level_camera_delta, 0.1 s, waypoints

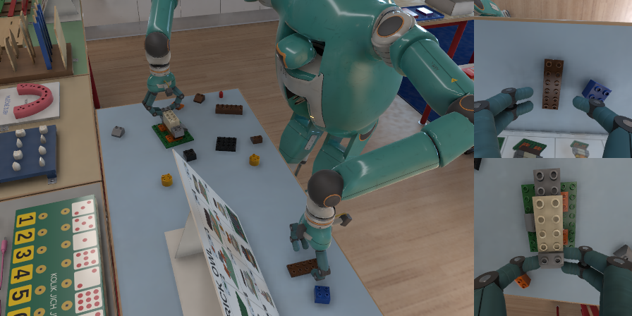R -216 746 1090, 0 100 1, -87 1 -50, 26, tips 0 -24 129, 12 19 130, -12 19 130. L 183 768 539, -1 100 0, 31 1 -95, 56, tips 0 37 135, 12 -36 136, -12 -36 136. Base. Camera 804, 2 65 76, 100 -3 0

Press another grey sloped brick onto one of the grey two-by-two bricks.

R500506500502500501486t500517491i500487493m500485493 L500500500500500500499t500500500i500499500m500500499 B500500500
